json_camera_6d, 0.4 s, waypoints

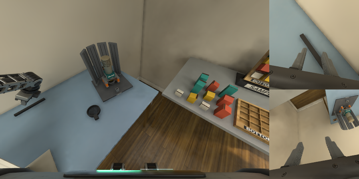R 407 -320 272, -46 6 89, -76 48 -42, 59. L -662 67 552, -68 56 47, -11 -71 69, 40. Base. Head 0 50. Camera 535, 0 -64 -77
{"right": {"position": [0.407, -0.320, 0.272], "rotation": [0.453, 0.873, 0.180, -0.765, 0.484, -0.425], "gripper": 0.059}, "left": {"position": [-0.662, 0.067, 0.552], "rotation": [-0.727, -0.419, -0.543, -0.108, -0.712, 0.694], "gripper": 0.040}, "base": [0.000, 0.000, 0.000], "head": [0.001, 0.872]}

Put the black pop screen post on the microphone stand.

{"right": {"position": [0.407, -0.320, 0.272], "rotation": [0.444, 0.877, 0.184, -0.763, 0.478, -0.435], "gripper": 0.059}, "left": {"position": [-0.673, 0.074, 0.555], "rotation": [-0.693, -0.347, -0.632, -0.202, -0.748, 0.632], "gripper": 0.040}, "base": [0.000, 0.000, 0.000], "head": [0.001, 0.872]}
